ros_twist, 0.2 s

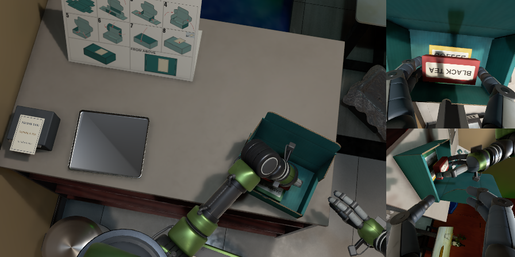R 422 -180 140, 44 86 -25, 5 25 97, 60, tips 0 -39 145, 12 38 146, -12 38 147. L 462 -14 77, 19 -2 -98, -14 -99 0, 100, tips 0 58 146, 12 -59 147, -12 -58 147. Base. Camera 134 137 1365, 28 9 -96, 33 -94 0

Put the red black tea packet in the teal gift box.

right_twist: {linear: {x: 0.000, y: 0.000, z: 0.000}, angular: {x: 0.00, y: 0.00, z: 0.00}}
right_gripper: {position: 0.060}
right_thumb: {thumb_x: 0.000, thumb_y: 0.000, thumb_z: 0.000}
right_index: {index_x: 0.000, index_y: 0.000, index_z: 0.000}
right_middle: {middle_x: 0.000, middle_y: 0.000, middle_z: 0.000}
left_twist: {linear: {x: -0.001, y: -0.001, z: -0.055}, angular: {x: 0.00, y: 0.00, z: 0.00}}
left_gripper: {position: 0.085}
left_thumb: {thumb_x: 0.000, thumb_y: 0.000, thumb_z: 0.000}
left_index: {index_x: 0.000, index_y: 0.000, index_z: 0.000}
left_middle: {middle_x: 0.000, middle_y: 0.000, middle_z: 0.000}
cmd_vel: {linear: {x: 0.000, y: 0.000}, angular: {z: 0.00}}
